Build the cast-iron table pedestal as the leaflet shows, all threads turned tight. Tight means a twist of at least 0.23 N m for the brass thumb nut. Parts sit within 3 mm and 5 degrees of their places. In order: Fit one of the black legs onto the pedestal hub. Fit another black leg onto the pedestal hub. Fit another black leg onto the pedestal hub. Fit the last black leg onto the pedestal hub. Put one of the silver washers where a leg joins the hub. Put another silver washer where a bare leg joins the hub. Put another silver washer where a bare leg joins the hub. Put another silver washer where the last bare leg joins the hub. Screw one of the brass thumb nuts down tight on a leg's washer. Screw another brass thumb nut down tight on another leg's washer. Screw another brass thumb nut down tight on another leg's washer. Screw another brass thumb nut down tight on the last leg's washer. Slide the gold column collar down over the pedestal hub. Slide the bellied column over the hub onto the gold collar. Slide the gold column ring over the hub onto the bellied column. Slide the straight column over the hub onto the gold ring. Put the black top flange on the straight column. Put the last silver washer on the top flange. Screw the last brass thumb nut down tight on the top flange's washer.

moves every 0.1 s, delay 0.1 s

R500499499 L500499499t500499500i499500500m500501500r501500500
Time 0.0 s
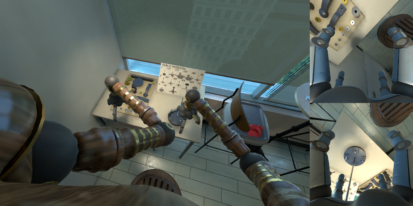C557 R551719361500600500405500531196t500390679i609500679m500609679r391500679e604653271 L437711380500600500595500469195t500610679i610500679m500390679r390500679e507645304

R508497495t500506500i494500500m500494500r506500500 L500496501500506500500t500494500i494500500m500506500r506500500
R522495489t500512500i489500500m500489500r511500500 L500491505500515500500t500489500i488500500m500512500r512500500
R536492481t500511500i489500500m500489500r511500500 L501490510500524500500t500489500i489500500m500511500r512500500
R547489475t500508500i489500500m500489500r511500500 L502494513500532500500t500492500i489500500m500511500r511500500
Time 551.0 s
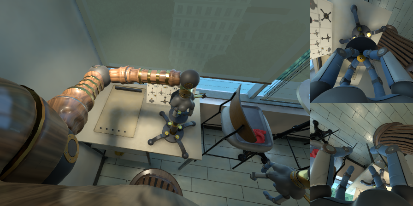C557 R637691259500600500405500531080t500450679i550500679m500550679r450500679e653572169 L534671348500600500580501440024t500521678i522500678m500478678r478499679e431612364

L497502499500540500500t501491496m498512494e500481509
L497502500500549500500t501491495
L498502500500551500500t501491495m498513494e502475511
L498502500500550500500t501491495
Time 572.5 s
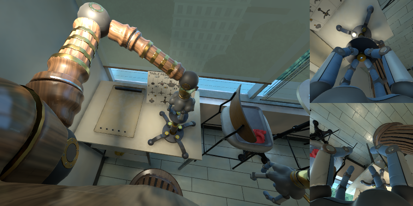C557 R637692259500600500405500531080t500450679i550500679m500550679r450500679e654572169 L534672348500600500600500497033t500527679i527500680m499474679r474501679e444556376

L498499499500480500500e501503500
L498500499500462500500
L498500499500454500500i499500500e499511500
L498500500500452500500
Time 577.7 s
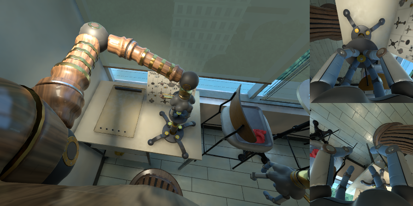C557 R637692259500600500405500531080t500450679i550500679m500550679r450500679e653572168 L534673348500600501450499586022t500521679i521500679m498479679r480501679e438571375

L498498499500519500500
Li488503494m503514493r514496493
L498499499500501500500
hold
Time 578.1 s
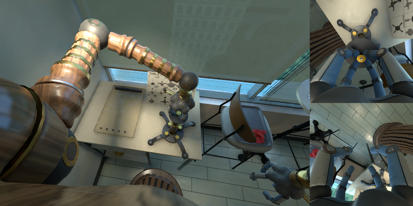C557 R637692259500600500405500531080t500450679i550500679m500550679r450500679e653572168 L534673348500600501482499598022t500521679i521499678m498479679r479502679e439569376

hold
L499499498500520500500t500488494i484503491m504518491r518496490e505492501
L498499498500539500500t500481490i475503485m504527484r527496483
L498498499500532501500t500478487i470503480m504531480r532496479
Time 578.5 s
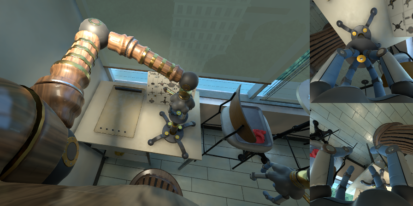C557 R637692259500600500405500531080t500450679i550500679m500550679r450500679e654572168 L534673348500600501494499600021t500521679i521500678m498480679r480502679e440567376

L498499499500514501500r532495479
Li471504481m505531480
hold
L498498498500501500500
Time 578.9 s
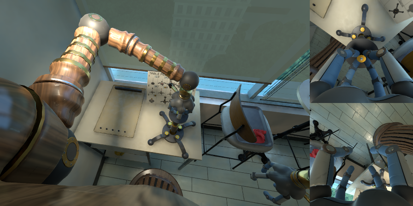C557 R637691259500600500405500531080t500450679i550500679m500550679r450500679e653572168 L534673348500600501523500597020t500520679i520499678m498480679r480502679e440564376

L498498498500515500500
L499498499500534500500e505490501
L499498498500536500500t499478487i471505481m506531480r532493479
L498498498500520500500
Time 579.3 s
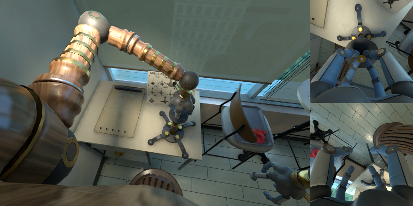C557 R637691259500600500405500531080t500450679i550500679m500550679r450500679e654571168 L534672348500600501551500586020t500520679i520498678m497480679r480502679e441562376

Lt499478487i471507481m508531480
hold
hold
Lt499478487i472508481r532491479
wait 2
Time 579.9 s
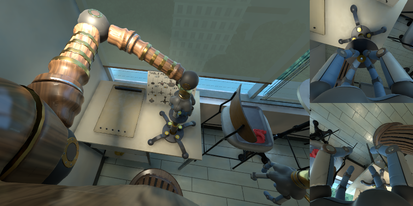C557 R637691259500600500405500531080t500450679i550500679m500550679r450500679e653571168 L534672348500600500559500581020t500520679i520499678m497480679r480502679e441561376

hold
Lt499478487i472509481m509531480r532490479
hold
hold
L499498498500521500500
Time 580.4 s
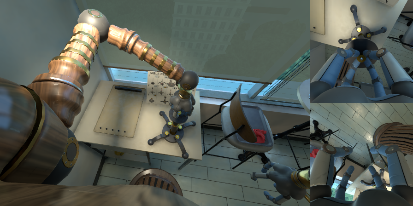C557 R637691259500600500405500531080t500450679i550500679m500550679r450500679e653571168 L534672348500600500559500581020t500520679i520499678m497480679r480502679e441561376

L499498498500541501500t499478487i471509481m509531480e508492500
L498498498500534501500t499478487m510531480
L498498498500515500500t499478487i471510481r532489479
Lt499478487
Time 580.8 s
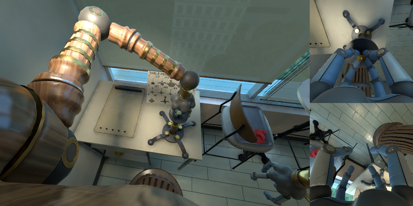C557 R637691259500600500405500531080t500450679i550500679m500550679r450500679e653571168 L534672348500600500585500553020t500520679i520499678m497480679r480502679e443559376

Lt499478486r532489478
Lt499480488i473506482m506529482r530494480
Lt499491495i488504493m504513493r514496493
Lt500501500i500501500m501500500r500499500
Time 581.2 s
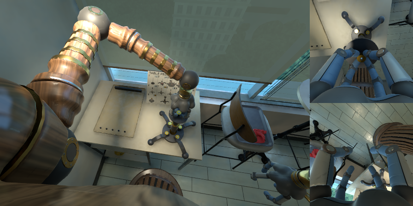C557 R637691259500600500405500531080t500450679i550500679m500550679r450500679e653571168 L534672348500600500586500551021t500520679i520499678m497480679r480503679e442559376

Li501500500m501499500r499499500
Lt500501500i501500500m501498500r499499500
Lt500501499i501501499m501498499r498499499
Lt500502499i503501499m500496499r497499499
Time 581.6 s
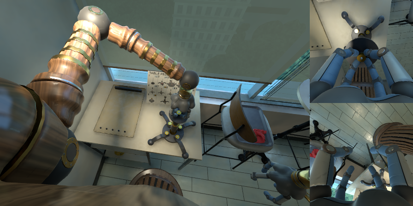C557 R637691259500600500405500531080t500450679i550500679m500550679r450500679e653571168 L534672348500600500587500550026t500524680i523498679m497478679r478503679e442559376

Lt500509499i510501500m501490500r491498500
Lt500515499i516501500m502486500r486498500
Lt500516500i518501500m502483500r483498500
Lt500512500i513501500m502486500r485499500
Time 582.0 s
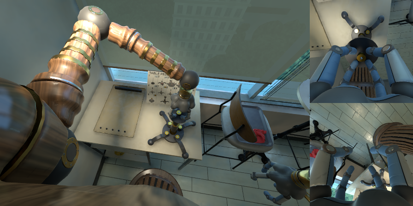C557 R637691259500600500405500531080t500450679i550500679m500550679r450500679e654571168 L534672348500600500587500549049t500536678i535499678m499467678r467501679e443559376

hold
Lr496500500
hold
hold
L498490499
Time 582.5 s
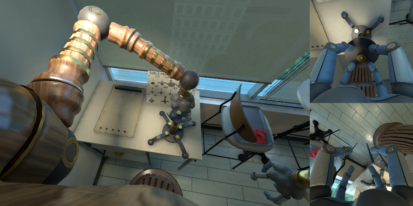C557 R637691259500600500405500531080t500450679i550500679m500550679r450500679e654571168 L534672348500600500587500549069t500545678i544500678m500456679r456500679e443559376

L498478500e500485499
L490475504500496500500e490480499
L479480509500490500500
L465489517500483500500
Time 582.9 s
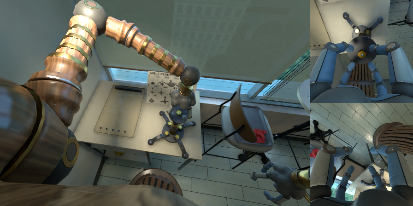C557 R637691259500600500405500531080t500450679i550500679m500550679r450500679e653572168 L532665349500600500586500552070t500545678i545500678m500456679r456500679e440554376

L452496524500477500500e449494494
L445499528500474500500e446494490
L443500528500473500500e446493487
L445500527500473500500e446495484
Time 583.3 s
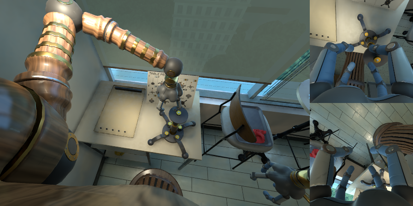C557 R637691259500600500405500531080t500450679i550500679m500550679r450500679e654572169 L514662359500600500565500576070t500545678i545500678m500456679r456500679e419550373

L446499528500473500500e448496481
L446500527500473500500e451496479
L446499527500473501500e457495479
L453500523500477501500e465497481
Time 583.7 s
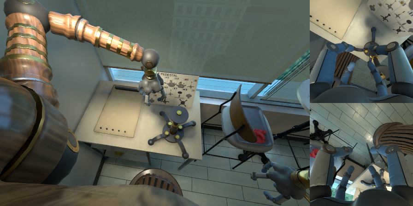C557 R637691259500600500405500531080t500450679i550500679m500550679r450500679e654572168 L490662371501600500528500596070t500545678i545500678m500456679r456500679e395548364

L465500517500483500500e475498485
L480500509500490500500
L492500503
hold
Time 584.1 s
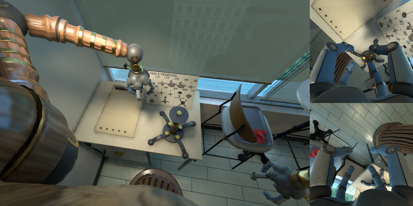C557 R637691259500600500405500531080t500450679i550500679m500550679r450500679e655572169 L475662379501600500501500600070t500545678i545500678m500456679r456500679e384547357

hold
L500499499
hold
hold
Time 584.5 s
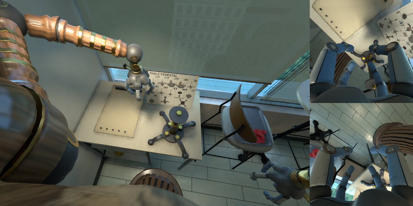C557 R637692259500600500405500531080t500450679i550500679m500550679r450500679e654572169 L475663380500600500501500600070t500545678i545500678m500456679r456500679e383547357

L499500499
hold
hold
L499500499
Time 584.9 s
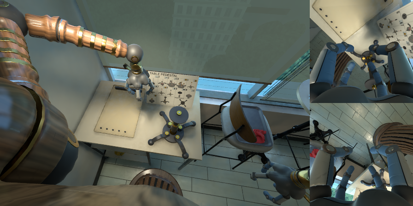C557 R637691259500600500405500531080t500450679i550500679m500550679r450500679e654572169 L475663380500600500501500600070t500545678i545500678m500456679r456500679e384547357

hold
hold
hold
hold
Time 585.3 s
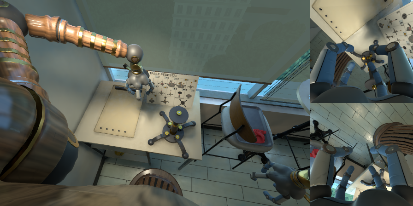C557 R637691259500600500405500531080t500450679i550500679m500550679r450500679e654572169 L475663379500600500501500600070t500545678i545500678m500456679r456500679e383547357

hold
hold
hold
hold
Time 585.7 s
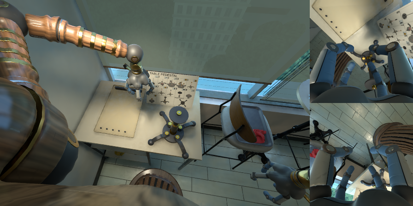C557 R637691259500600500405500531080t500450679i550500679m500550679r450500679e654572169 L475663379500600500501500600070t500545678i545500678m500456679r456500679e383547357

done
